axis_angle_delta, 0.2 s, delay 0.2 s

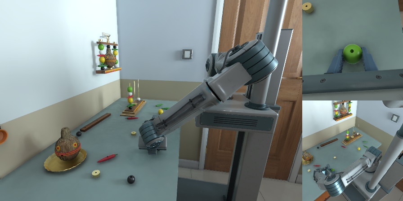R 346 240 22, 10 -70 -71, -99 -14 0, 36. Base. Camera 229 862 434, 20 -94 -28, -98 -21 1

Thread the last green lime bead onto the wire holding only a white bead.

position: 0.4 -0.9 3.3; rotation: -0.09 -0.01 1.00 0.5; gripper: 3.0
base: 0.0 0.0 0.0
